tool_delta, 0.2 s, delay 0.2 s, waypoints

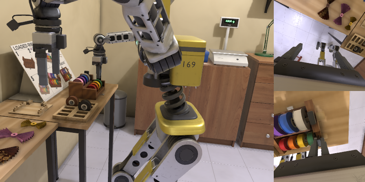R -196 376 1370, 0 100 0, 13 0 99, 11. L -232 189 671, 0 100 0, -4 0 100, 110. Base. Camera 458, 2 31 95, 100 -6 0

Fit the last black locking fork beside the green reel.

R500500508500500501489 L500501500 B500500500
